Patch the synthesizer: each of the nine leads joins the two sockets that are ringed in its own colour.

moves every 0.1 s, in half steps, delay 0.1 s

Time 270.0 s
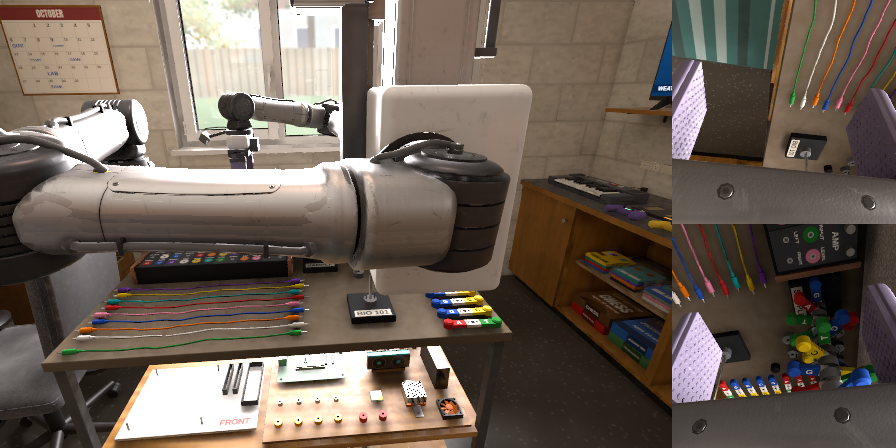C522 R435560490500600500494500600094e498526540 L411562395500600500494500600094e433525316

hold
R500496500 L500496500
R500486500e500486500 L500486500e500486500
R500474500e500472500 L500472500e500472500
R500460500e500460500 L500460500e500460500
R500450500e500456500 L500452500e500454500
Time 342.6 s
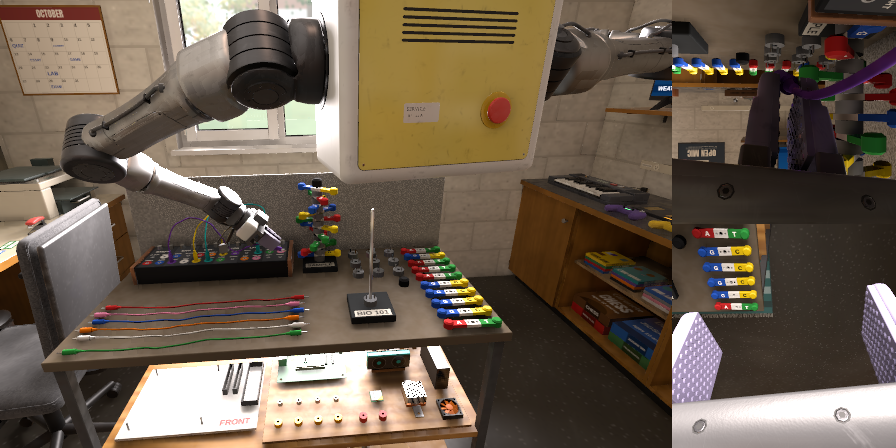C522 R612522505500600500597500524094e672488452 L455605477568573512497486599010e388526413

L445434541511514535500
L445436541512514536500
L443436543512514536500
L443438543511514535500
L445440541510514537500
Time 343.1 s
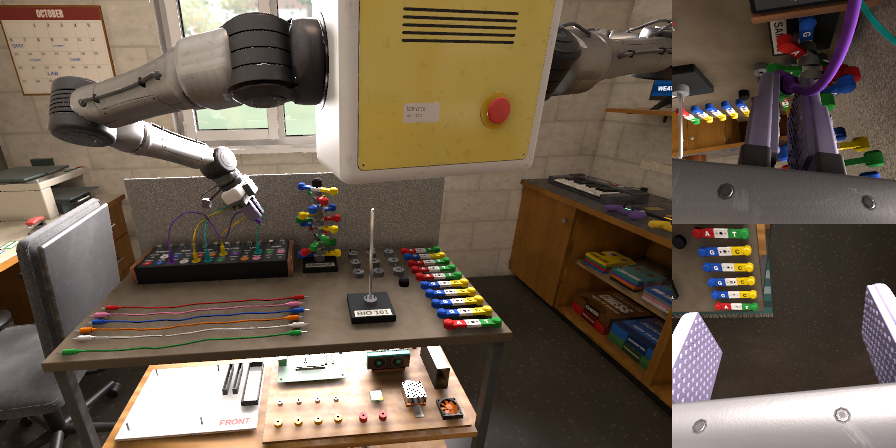C522 R612522505500600500597500524094e672488452 L441587488543589514515477596010e385512416

L445440541511514538500
L445440541512514536500
L443442540511514535500e500464511
L443452534511514535500e500468508
L452484515511512532500e500484503
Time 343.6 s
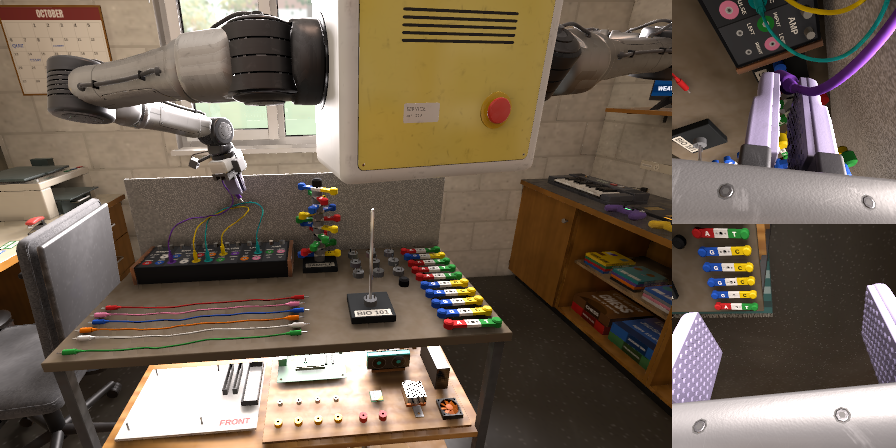C522 R612522505500600500597500524094e672488452 L426572499515597520535475590010e385502419

L467522491511512532500e497498492
L488558469511512532500
L505580463511514535500
L512592470511514535500
L514596480511514535500
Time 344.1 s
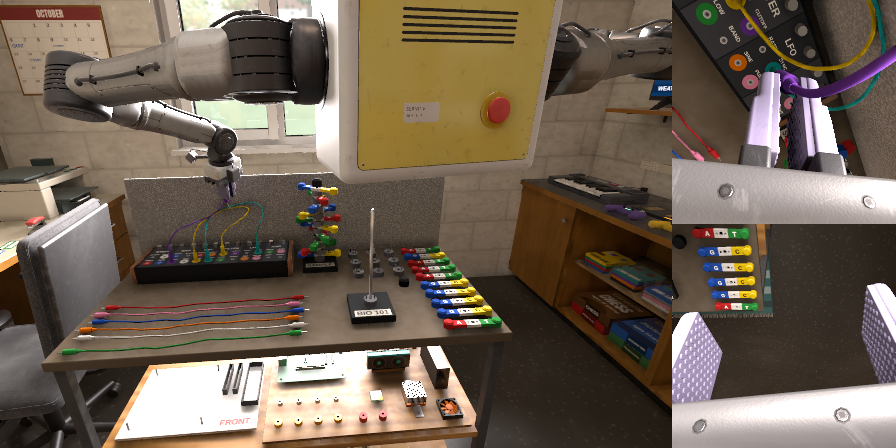C522 R612522505500600500597500524094e672488452 L419579496489595530552480583010e385503418

L511600491511512532500e522554535
L507602496511510527500e526558536
L503592503506506517500e526554530
L500580508e523546525
L498560514e520534522
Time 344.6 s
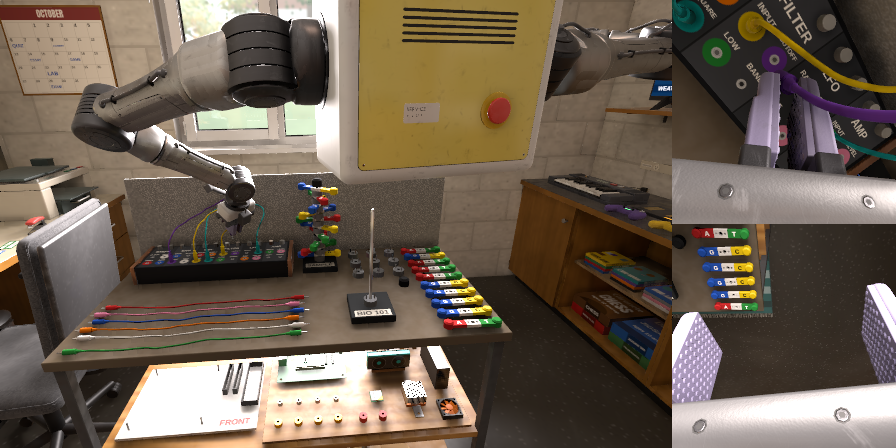C522 R612522505500600500597500524094e672488452 L422604494470587540564487576010e390517426

L499542516e516524518
L499520510
L499508504
hold
hold
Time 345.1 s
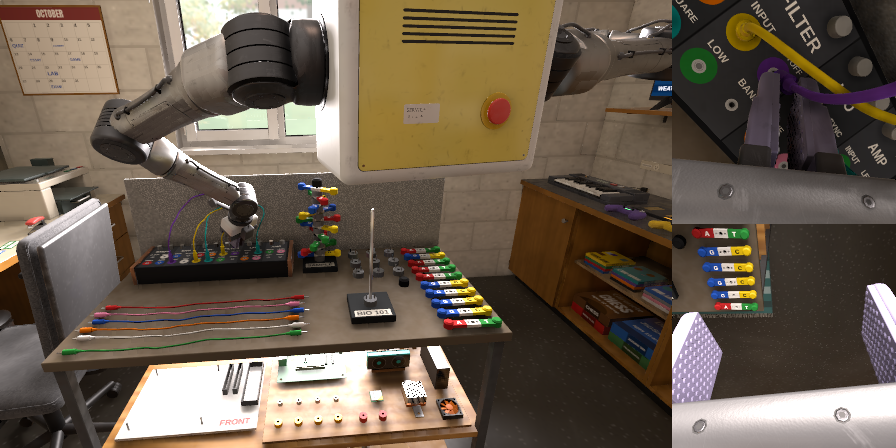C522 R612522505500600500597500524094e672488452 L421614497469586540564488576010e394523429

L500504500
L499508499
L499510499
L500510500
L501512501
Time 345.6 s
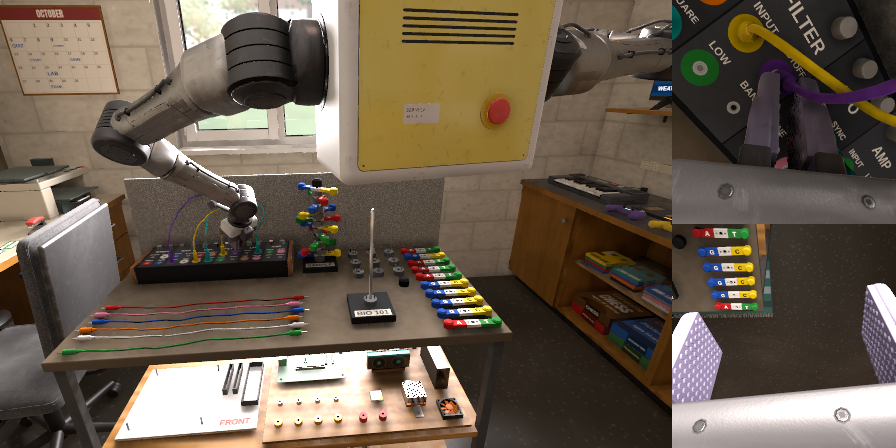C522 R612522505500600500597500524094e672488452 L421615496469587540564488576010e394523430

L500514500
L501516499
L501518496499500499500
L501520493497500497500
L501522493
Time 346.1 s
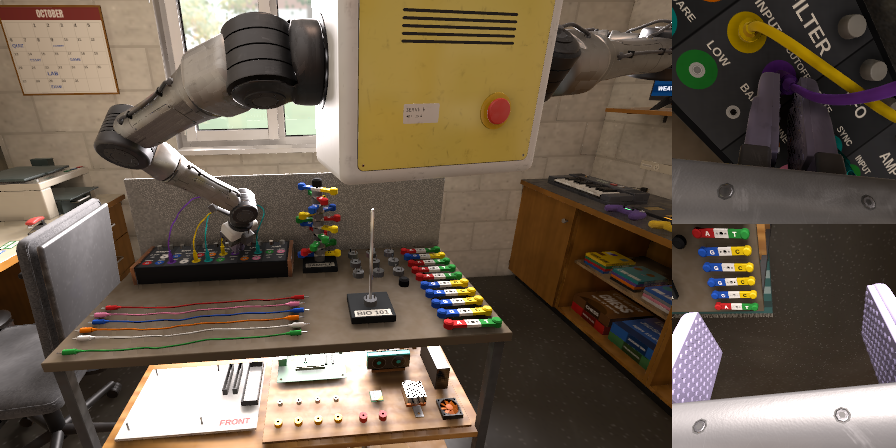C522 R612522505500600500597500524094e672488452 L421618496469586540564488576010e395525430

L501522490496500499500
L501524490494500497500
hold
hold
L500514494499500499500
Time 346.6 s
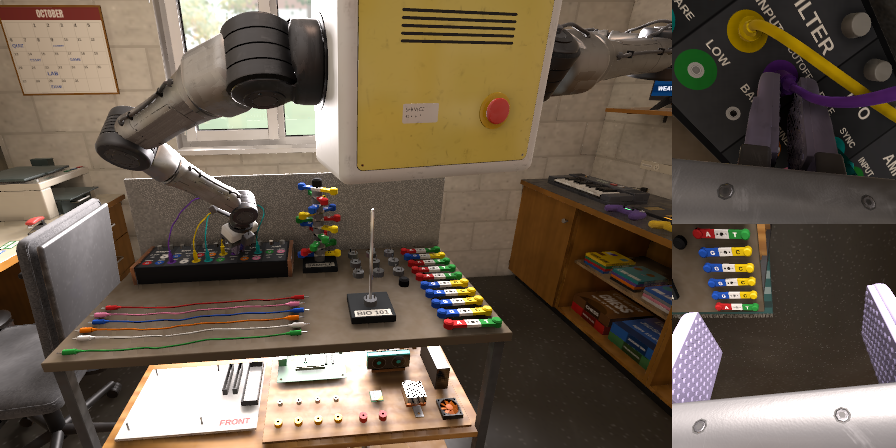C522 R611522505500600500597500524094e672488452 L421619496469587540564488576010e395526430

L500504497500500500500
L500500500e500494503
L500496500499500499511e500490506
hold
hold
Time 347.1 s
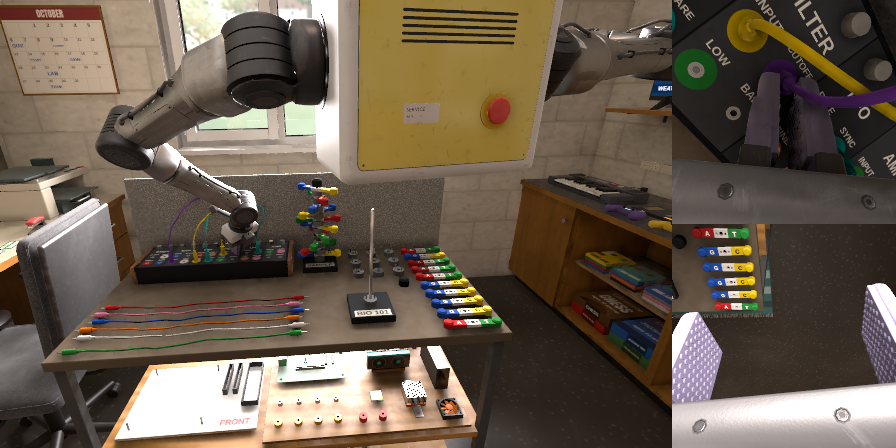C522 R612522505500600500597500524094e672488452 L421619496469587540564488576010e395526430

hold
hold
L500498500
hold
hold
L503470500500500500503
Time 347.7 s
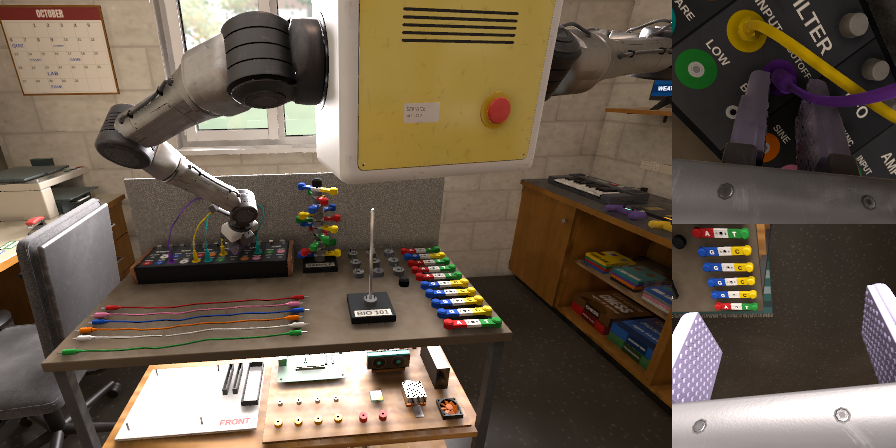C522 R612522505500600500597500524094e672488452 L421618496470587540564488576021e395525430

L506438497500502500500
L505416494492508503500
L504414490483516506500e482442496
L505420491478524509500e484436502
L503430491473526511500e492442509
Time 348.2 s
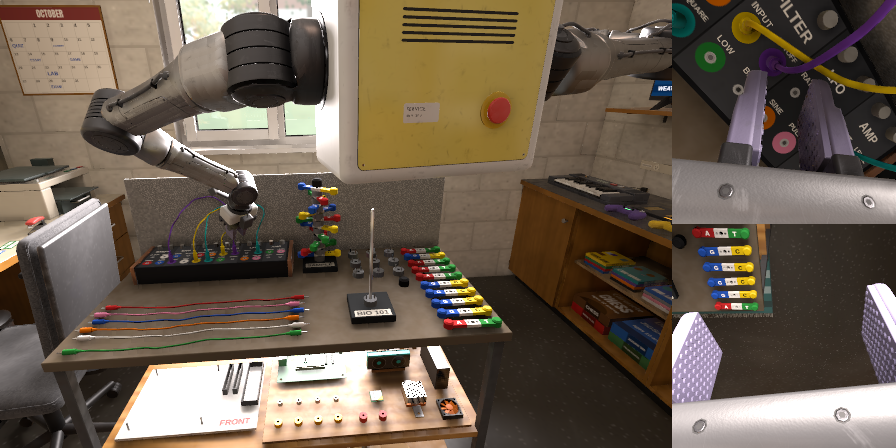C522 R612522505500600500597500524094e672488452 L422603495470588537568493573024e391516428

L501436490472528509500e496446510
L503436491472528509500e496448507
L497434489473528511500
L491438483473526511500
L478448474473526511500
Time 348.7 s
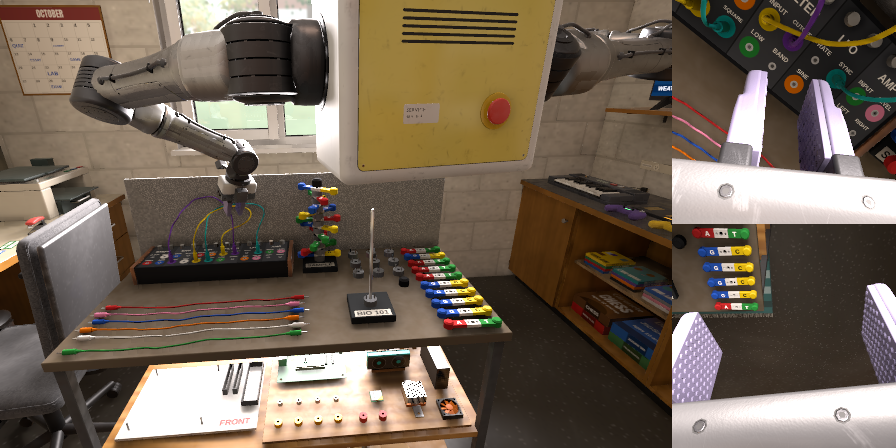C522 R612522505500600500597500524094e672488452 L423585493469592523584515553024e389502429

L464462466471528511500
L454482462471528511500
L448500459473526511500
L447514460473526511500
L448518462473528511500e489510471
